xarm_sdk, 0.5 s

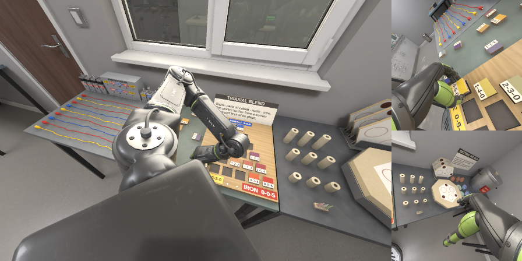R 448 -145 478, 0 0 -100, 100 0 0, 96, tips 15 -12 123, 21 106 124, 4 106 125, -13 107 122, -28 104 102. L 223 317 48, -1 2 -100, 71 -70 -2, 37, tips 15 -20 124, 24 -72 125, 6 -72 125, -10 -42 56, -22 -41 51. Base. Head 63 49. Camera 58 70 595, 30 59 -75, 89 -46 0
right.set_servo_cartesian([447.7, -145.4, 478.0, -179.8, 0.0, 90.0])
right.set_gripper_position(850)
right.move_thumb(15.0, -12.1, 123.1)
right.move_index(21.1, 105.6, 124.2)
right.move_middle(4.0, 106.3, 125.3)
right.move_ring(-12.5, 106.7, 121.6)
right.move_little(-28.1, 104.4, 102.2)
left.set_servo_cartesian([222.7, 317.0, 48.3, -179.0, -0.4, 45.6])
left.set_gripper_position(327)
left.move_thumb(15.4, -20.1, 124.3)
left.move_index(23.9, -72.1, 125.0)
left.move_middle(5.8, -72.0, 125.4)
left.move_ring(-9.7, -42.3, 56.2)
left.move_little(-21.9, -41.5, 50.9)
base.move(0.0, 0.0, 0.0)
head.move(62.5, 48.7)

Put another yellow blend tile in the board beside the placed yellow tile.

right.set_servo_cartesian([447.8, -145.5, 478.0, -179.8, 0.1, 90.0])
right.move_thumb(14.9, -12.0, 123.1)
left.set_servo_cartesian([222.2, 316.5, 35.4, -179.1, 0.2, 44.6])
left.set_gripper_position(199)
left.move_thumb(16.5, -37.3, 121.1)
left.move_index(22.4, -63.9, 124.1)
left.move_middle(5.5, -63.7, 123.1)
left.move_ring(-9.8, -42.5, 56.0)
left.move_little(-21.5, -41.5, 50.9)
head.move(62.3, 48.7)
